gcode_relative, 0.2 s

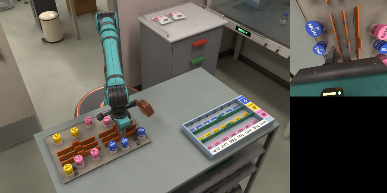R 654 -319 934, 0 0 -100, -99 12 0, 20. Base. Camera 1380 -734 1869, -60 46 -65, 62 79 -2

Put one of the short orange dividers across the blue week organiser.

G91 G1 X-0.2 Y-0.1 Z-0.4 A0.0 B0.0 C0.0 S0.0
